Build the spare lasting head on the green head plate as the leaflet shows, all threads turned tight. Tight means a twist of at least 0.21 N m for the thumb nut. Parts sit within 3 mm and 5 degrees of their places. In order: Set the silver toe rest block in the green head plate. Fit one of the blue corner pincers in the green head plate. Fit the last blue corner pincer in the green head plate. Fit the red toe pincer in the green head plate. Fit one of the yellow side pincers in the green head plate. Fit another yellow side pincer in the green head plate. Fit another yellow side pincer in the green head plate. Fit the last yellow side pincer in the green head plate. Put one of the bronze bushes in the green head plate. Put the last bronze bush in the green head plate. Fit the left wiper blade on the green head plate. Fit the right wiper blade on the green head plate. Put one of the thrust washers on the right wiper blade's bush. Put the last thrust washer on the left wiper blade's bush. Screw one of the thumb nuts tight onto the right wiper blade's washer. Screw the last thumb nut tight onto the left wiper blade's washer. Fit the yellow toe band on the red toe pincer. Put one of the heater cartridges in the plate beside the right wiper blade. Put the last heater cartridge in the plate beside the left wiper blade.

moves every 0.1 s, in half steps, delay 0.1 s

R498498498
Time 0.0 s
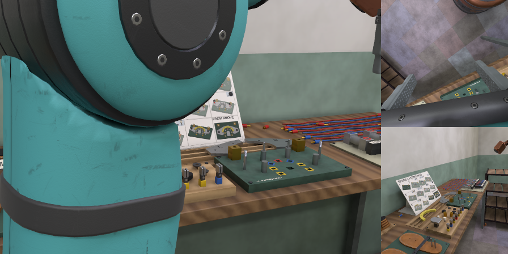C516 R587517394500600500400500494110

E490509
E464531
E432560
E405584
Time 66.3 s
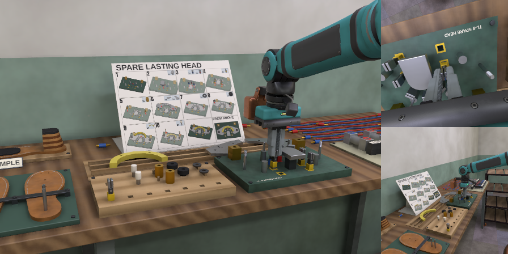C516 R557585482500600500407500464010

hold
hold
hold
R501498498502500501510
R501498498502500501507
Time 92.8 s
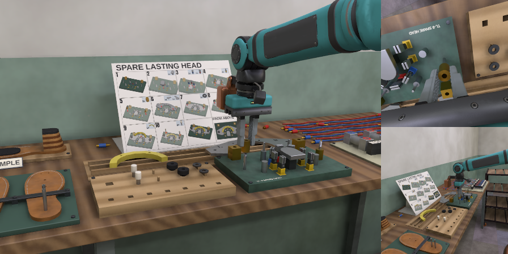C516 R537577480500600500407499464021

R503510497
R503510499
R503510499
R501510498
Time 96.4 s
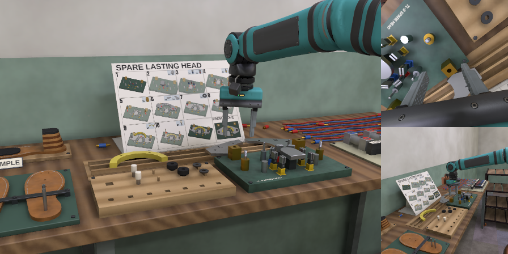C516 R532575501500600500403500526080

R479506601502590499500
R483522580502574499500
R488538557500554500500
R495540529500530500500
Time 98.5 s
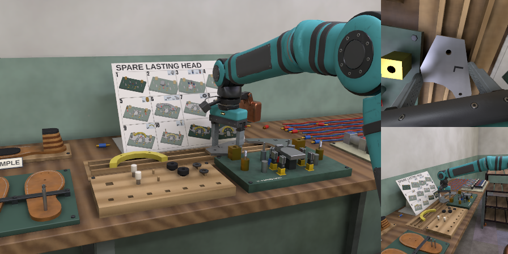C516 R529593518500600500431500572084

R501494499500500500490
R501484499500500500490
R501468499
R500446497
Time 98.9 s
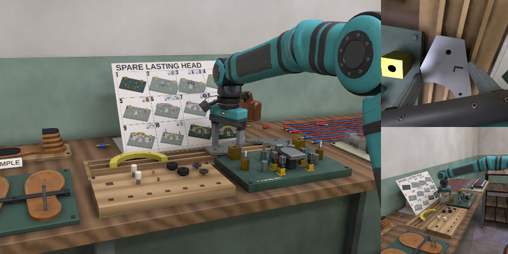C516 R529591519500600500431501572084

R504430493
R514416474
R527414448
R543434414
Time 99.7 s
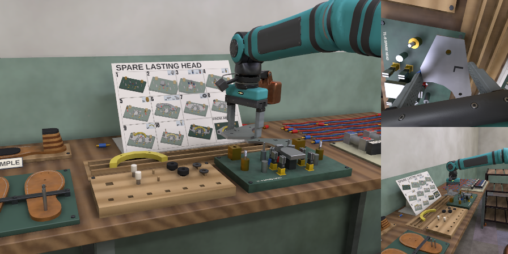C516 R541574495500600500431500572084

R538496423
R526504450
R515510473
R508510488
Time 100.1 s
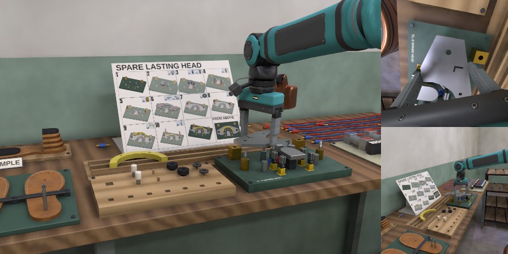C516 R546575484500600500431500572084

R503502494
hold
hold
hold
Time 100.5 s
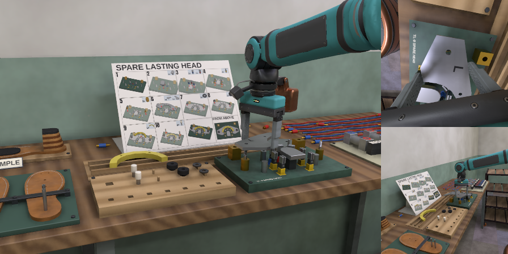C516 R546576484500600500431500572084

R501496499
R501500499501500501500
R501506499
R501508499
R501508499
R501508499
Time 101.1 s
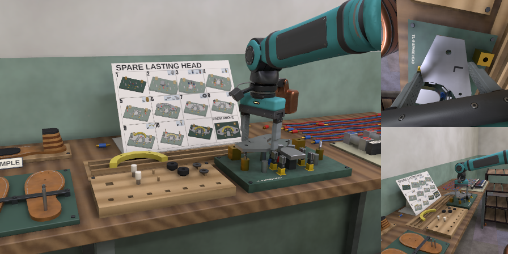C516 R546578484500600500431500572084

R501508496
R501508496
R501508499
R501506499
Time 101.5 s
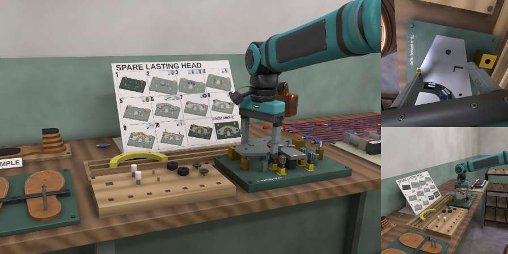C516 R546581484500600500431500572084

R501506499
R501506499
R501508499
R501508499
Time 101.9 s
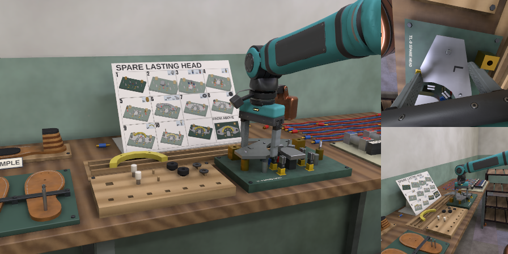C516 R546583484500600500431500572084

R501508499
R501506499
R501506499
hold
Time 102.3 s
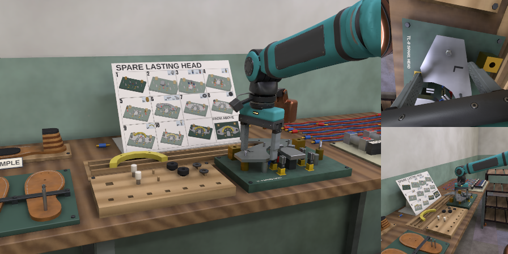C516 R546585484500600500431500572084

hold
hold
R501496499
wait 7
R501498499500500500510
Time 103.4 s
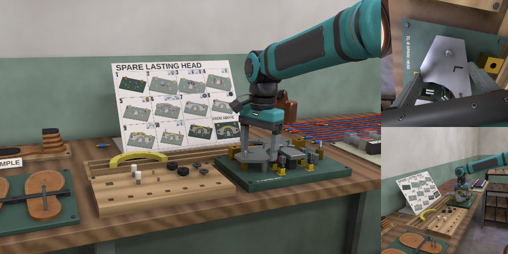C516 R546585484500600500431500572085

R501498499500500500507
hold
hold
R501492496
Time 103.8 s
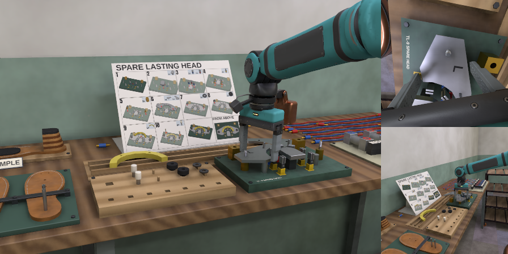C516 R546585484500600500431500572091

R503480497
R503462503501492501500
R512448520501470501500
R520444539500446500500
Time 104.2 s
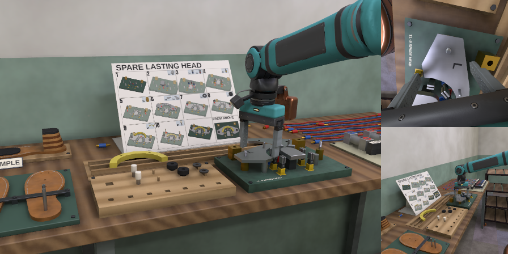C516 R547578486499600500423499564091

R530460559500422500500
R536480571500406500507
R539494574500400500500
R538496575502396499500
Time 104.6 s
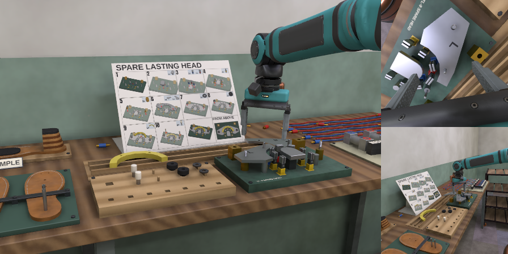C516 R553575497500600499402500519098

R539496576502396500500
R540498575500396502500
R539498577500398502500
R540498576500396500500
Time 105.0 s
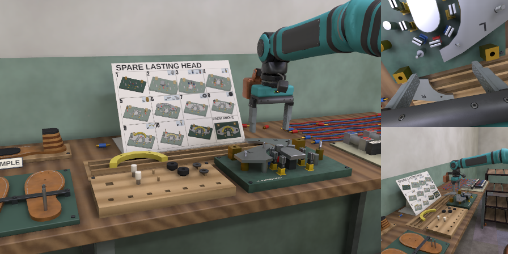C516 R560575514499600499416499447098

R539498577502396501500
R539498575502398501500
R537500572501402501500
R534508566502410499500
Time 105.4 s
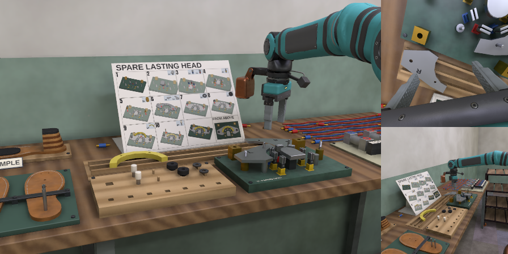C516 R566575526499600499458499409098

R529524553502426499500
R521538537500444500500
R514538522500468500500
R507530509500486500500
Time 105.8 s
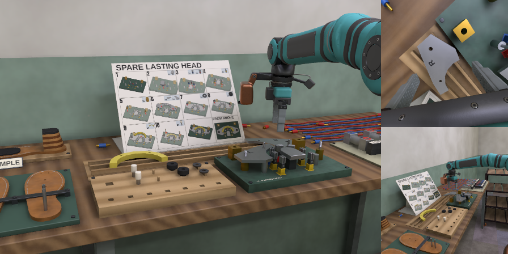C516 R571582535500600499497499400098

R502516500
hold
hold
R500498498
R500510498
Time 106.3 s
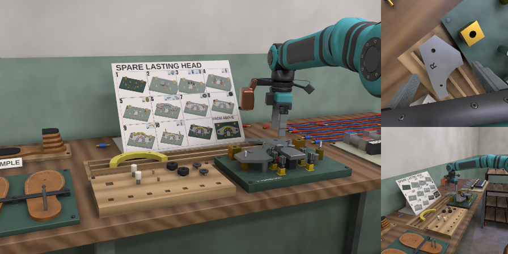C516 R571583535500600499498499400098

R500522498
R502536498
R502540498
R502536498
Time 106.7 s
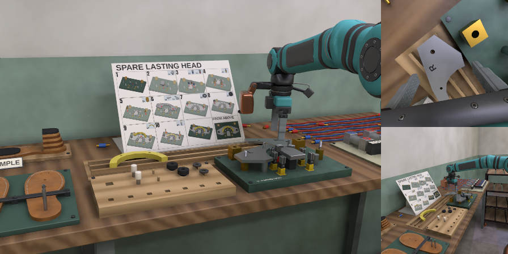C516 R571588535500600499498499400098

R500526498
R500512498
R500502498502500500460
R502496498502500500460
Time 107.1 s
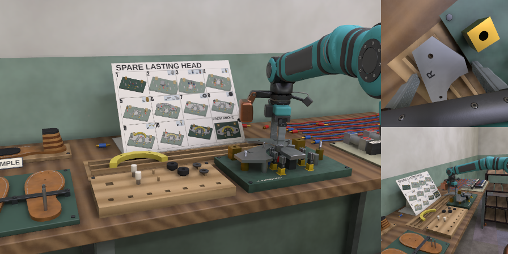C516 R571593535500600500498500400086

R502496498500500500460
R502496498500500500490
R502494498500500500490
R500482498500500500490
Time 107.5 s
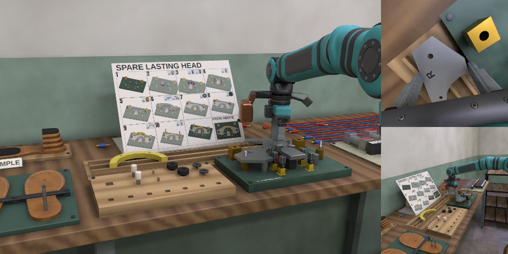C516 R571593535500600500498500400084

R500468498
R500446498
R504430494
R511416472
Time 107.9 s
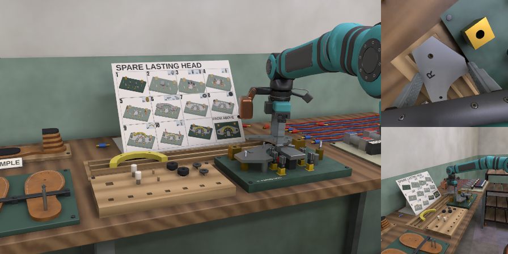C516 R570588535500600499498499400084

R523416445
R536438409
R545464387
R547484377
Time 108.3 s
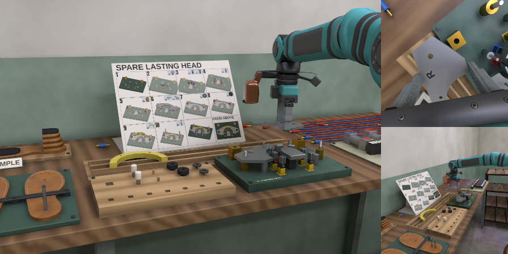C516 R575575524500600500498500400084

R545490383
R540494399
R530496419
R521504448
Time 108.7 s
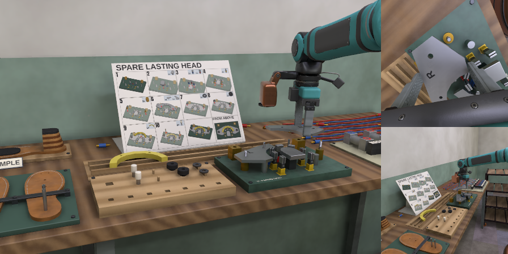C516 R583574502500600500498500400084

R511510470
R506510488
hold
R502496498
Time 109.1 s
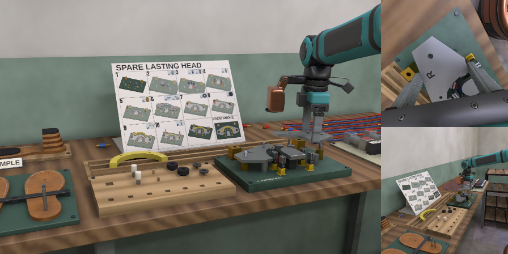C516 R585576498500600499498499400084

hold
hold
R502498498
R502502498
R502506498
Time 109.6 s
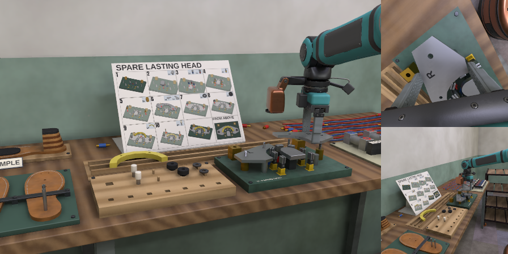C516 R585577498500600499498499400084

R502508498
R502508498
R502508498
R500508498
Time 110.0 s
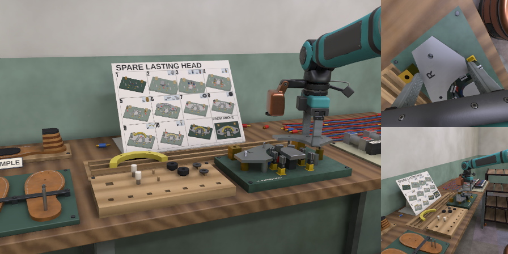C516 R585579499500600499498499400084

R500508498
R500508498
R502506498
R502506498
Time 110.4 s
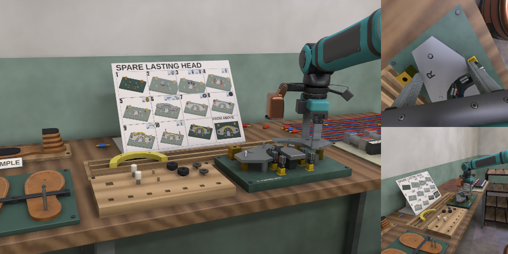C516 R585581499500600499498499400084

R502506498
R502508498
R502508498
R502508498
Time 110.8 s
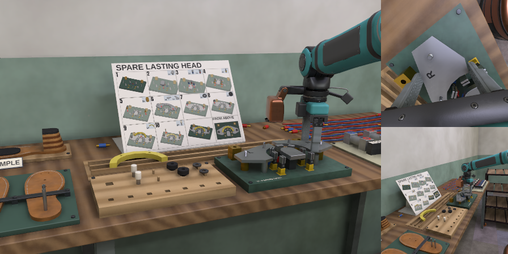C516 R585584499500600499498499400084

R500508498
R500504498
R500500498
hold
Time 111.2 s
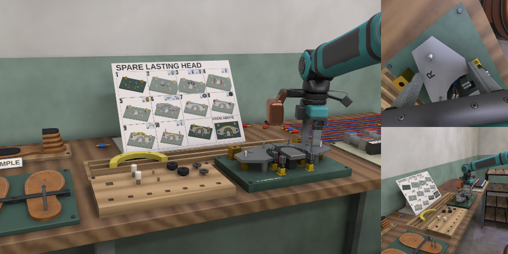C516 R585585499500600499498499400084

hold
R502500498500500500510
R502500498500500500507
hold
hold
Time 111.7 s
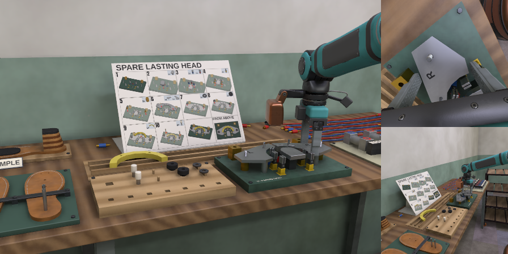C516 R585585499500600499498499400091

R502488498
R500470498
R486452490500508500500
R458440481500520500500
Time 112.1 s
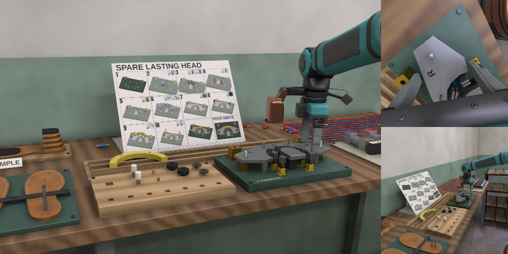C516 R583580498500600499495499400091

R423446467500534500500
R392466456500548500500
R374488448500558500460
R365498446500560502460
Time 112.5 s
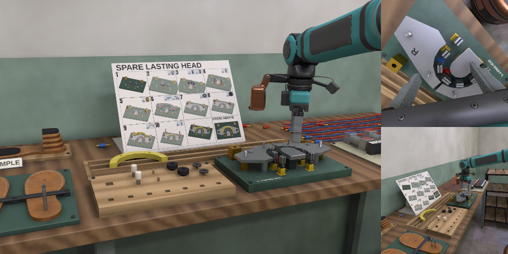C516 R563575490501600499464499407079

R364498445501560502460
R364496444501560502468
R364498445501562502500
R365498446501562502500
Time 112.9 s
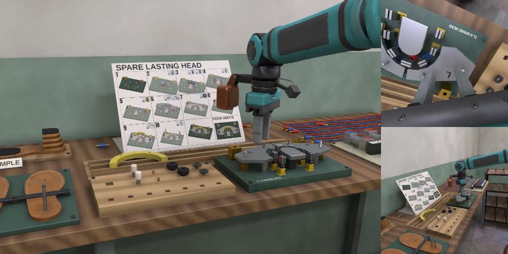C516 R541575482500600500435500424036

R367498446501560502500
R373496448500558500500
R388504455500550500500
R411518464500540500500
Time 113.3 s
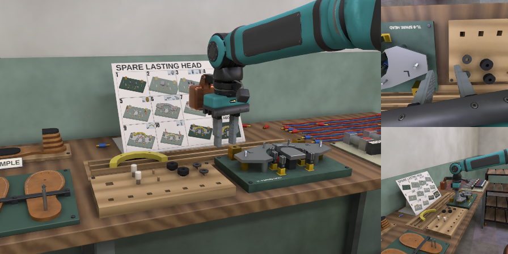C516 R517575473501600500412501453036

R443528476501526503500
R471530487501514503500
R490522494
hold
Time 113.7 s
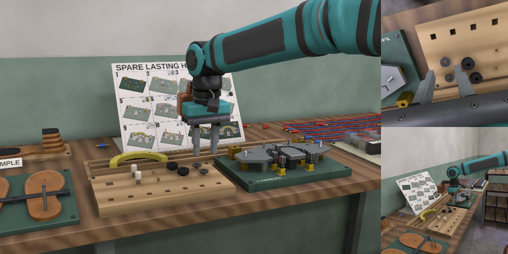C516 R509580470500600500407500464036

R501502496
hold
hold
hold
R501510498
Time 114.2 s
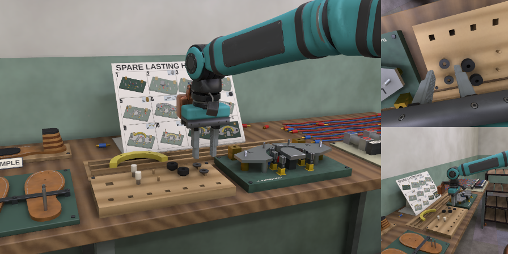C516 R509581470500600500407500464036

R501524498
R501538498
R503540499
R503536499
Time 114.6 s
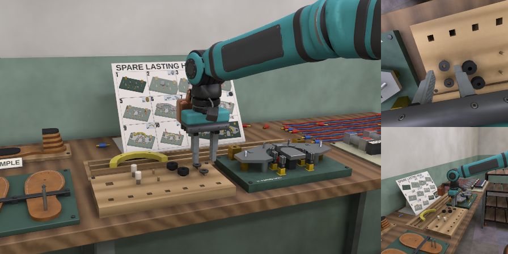C516 R509587470500600500407500464036

R503526499
R501512498
R501504496500500500464
hold
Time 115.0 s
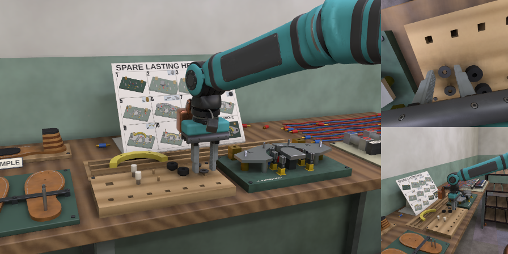C516 R510591470500600500407500464033

hold
R501498498
R501496498
R501484498
R501466498
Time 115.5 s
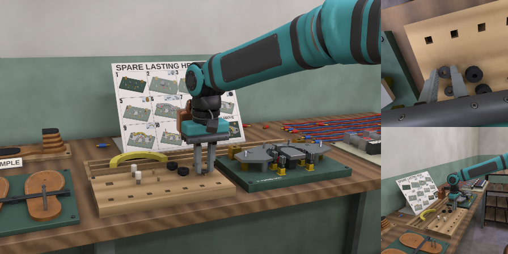C516 R509590470500600500407500464023

R503442499
R512426502
R549432517
R590450533
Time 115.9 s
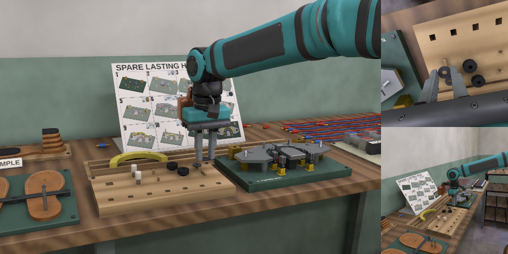C516 R514578472500600500407500464023

R624474544
R638486549
R641494551
R642496553
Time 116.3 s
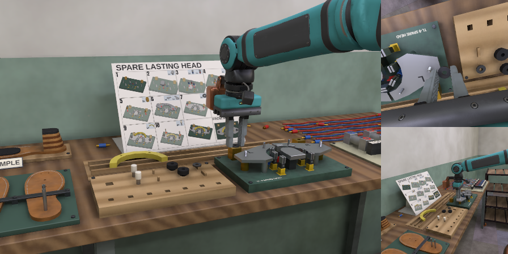C516 R536576480499600500407499464023

R642498553
R642498553
R642496553
R642496553
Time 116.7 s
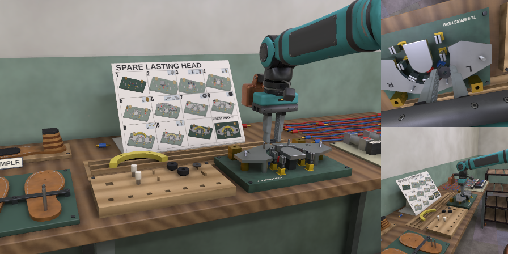C516 R565576491499600500407499464023

R639496550
R630496546
R613498540
R592500533
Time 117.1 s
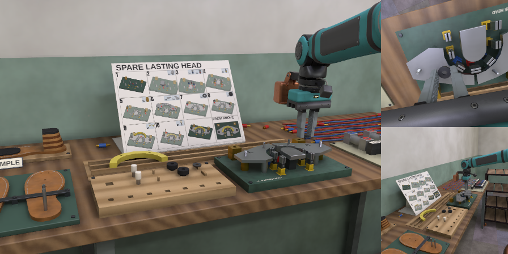C516 R586575499499600500407499464023

R562508522
R534514511
R514514503
hold
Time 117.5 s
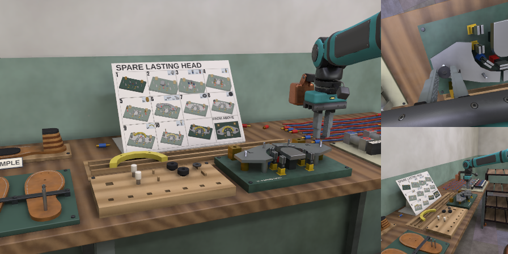C516 R594578502500600500407500464023

hold
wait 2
R501500498
R501504498
R501508498502500501500
